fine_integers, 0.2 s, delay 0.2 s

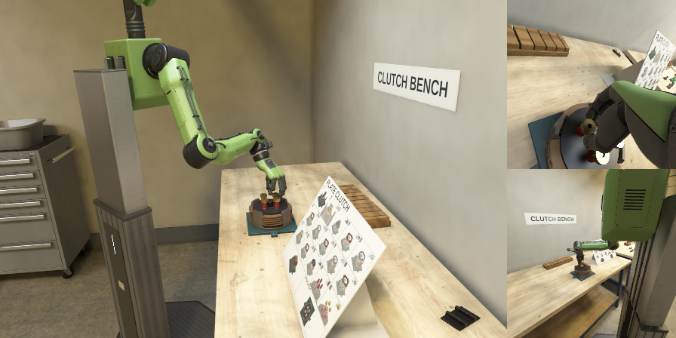R 305 -418 112, 1 5 -100, -9 -99 -5, 25, tips 10 27 124, 22 68 125, 7 64 124, -10 43 56. Base. Camera -659 -1279 646, 67 67 -32, 70 -71 -5
30504,-41753,11246,-30849,1469,-61,2451,1028,2669,12358,2246,6839,12481,702,6402,12408,-989,4345,5583,0,0,0

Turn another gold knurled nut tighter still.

30514,-41775,12214,-30902,1762,-142,2428,1039,2628,12362,2247,6460,12481,697,6599,12433,-988,4353,5585,-22,-5,-2
